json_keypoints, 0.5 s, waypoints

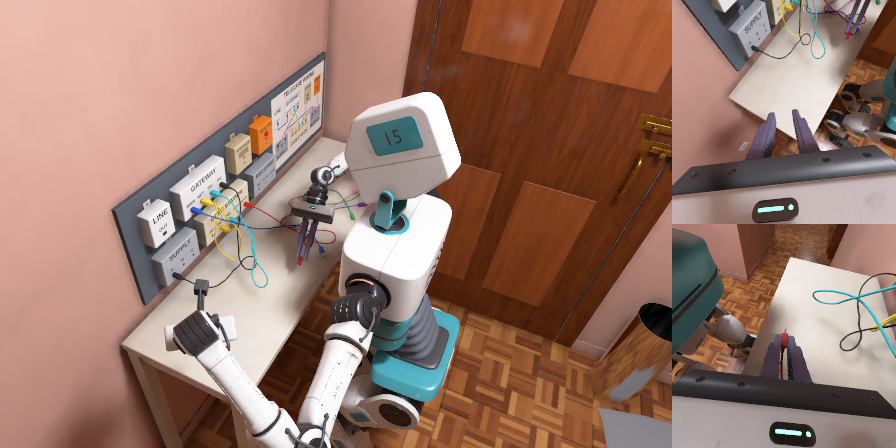R 333 -30 82, -13 74 -67, 99 16 -1, 12. L 330 419 234, 38 -45 -81, -77 -64 0, 31. Base. Camera -147 877 1117, 29 -70 -66, -90 -43 6
{"right": {"points": [348.3, -118.3, 161.3, 317.6, -32.5, 81.7, 349.0, -27.4, 81.4]}, "left": {"points": [284.8, 473.0, 330.9, 310.5, 402.8, 233.7, 349.5, 435.3, 233.7]}, "base": [0.0, 0.0, 0.000]}

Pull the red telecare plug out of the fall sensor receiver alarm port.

{"right": {"points": [348.0, -93.5, 104.7, 324.2, -6.7, 24.6, 343.9, -3.5, 24.7]}, "left": {"points": [284.8, 473.1, 330.7, 310.5, 402.7, 233.6, 349.5, 435.3, 233.5]}}
